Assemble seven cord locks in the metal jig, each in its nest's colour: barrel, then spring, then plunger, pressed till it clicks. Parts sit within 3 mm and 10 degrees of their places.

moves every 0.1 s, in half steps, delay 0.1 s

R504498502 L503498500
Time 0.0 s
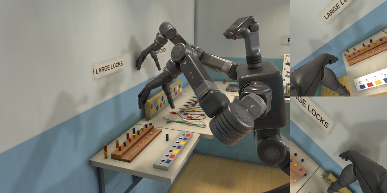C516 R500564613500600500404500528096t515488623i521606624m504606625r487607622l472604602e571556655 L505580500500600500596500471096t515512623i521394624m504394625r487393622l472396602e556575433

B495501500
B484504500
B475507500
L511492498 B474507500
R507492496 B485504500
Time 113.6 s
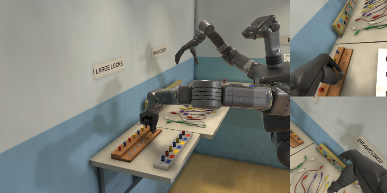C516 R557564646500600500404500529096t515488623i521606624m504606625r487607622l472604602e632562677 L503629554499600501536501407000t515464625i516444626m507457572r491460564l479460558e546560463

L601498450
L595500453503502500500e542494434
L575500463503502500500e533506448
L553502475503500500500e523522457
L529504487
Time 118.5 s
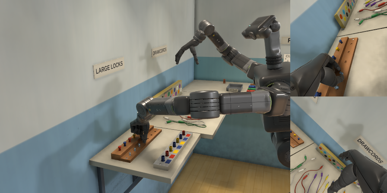C516 R557564646500600500404500529096t515488623i521606624m504606625r487607622l472604602e632562677 L490637548500600500536500407007t515469625i515438625m507456574r491460566l479461559e544570466

hold
L503500497t500494500i500504500
hold
L501500499t500494500i500504500
Lt500494499i500505500
Lt500495500
Lt500498499i500502499
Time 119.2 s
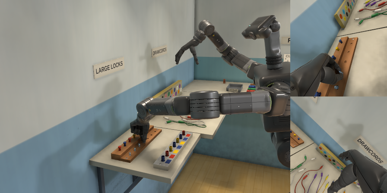C516 R557564646500600500404500529096t515488623i521606624m504606625r487607622l472604602e632562677 L490638548500600500536500407000t515463625i516442626m507456574r491460566l479461559e544570466

L501490499t501497499m500500499r499500499l500500499
L503480497m500500498
L509466495r500499498l500499498
L520458490t500498499m500500498
L545458478501500501500
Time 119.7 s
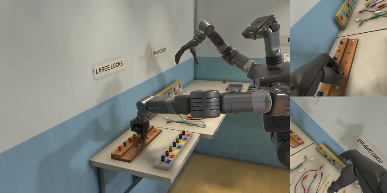C516 R557564646500600500404500529096t515488623i521606624m504606625r487607622l472604602e632562677 L490635547500600500536500407000t515462625i516442625m507456572r490460564l478461558e544569465

L572466466504500502500e534468436
L591482454
L598492450504500502500
L600498449
L594498454503500500500e552500430
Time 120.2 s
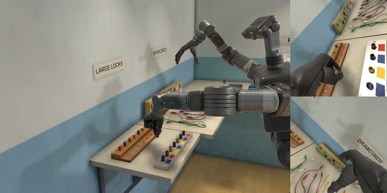C516 R557564646500600500404500529096t515488623i521606624m504606625r487607622l472604602e632562677 L508628539498600503536503407000t515462624i516442625m507456571r490459564l478460557e553563448

L575500463503500500500e545502445
L555502474e533504462
L529504487501500499500
L512506495
L501504499
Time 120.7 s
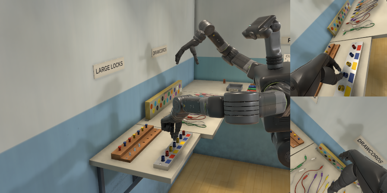C516 R557564646500600500404500529096t515488623i521606624m504606625r487607622l472604602e632562677 L524628531497600505536506407000t515462624i516442625m507456571r490459564l478460557e563564436

hold
hold
hold
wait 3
L503500497503500503500
L504502496
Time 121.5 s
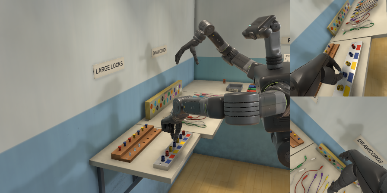C516 R557564646500600500404500529096t515488623i521606624m504606625r487607622l472604602e632562677 L524629530498600505536506407000t515462624i516442625m507456571r490459564l478460557e563564436

L504504496
L501506499
L501508501499500501500
L501508501
L503506500
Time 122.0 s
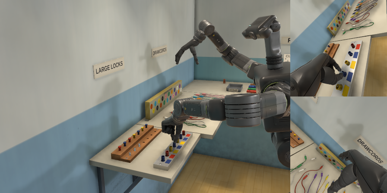C516 R557564646500600500404500529096t515488623i521606624m504606625r487607622l472604602e632562677 L525631530496600506536507407000t515462624i516442625m507456571r490459564l478460557e564565435

L501504499
L501502499
hold
hold
Lt500499500
L501496499i500501500
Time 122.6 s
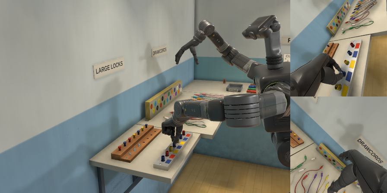C516 R557564646500600500404500529096t515488623i521606624m504606625r487607622l472604602e632562677 L525632530496600506536507407000t515462624i516442625m507456571r490459564l478460557e563565435

Lt500501500i500499500
Lt500501500i500498500
Lt500502500i500498500
L503496500t500503500i499497500
L503490500
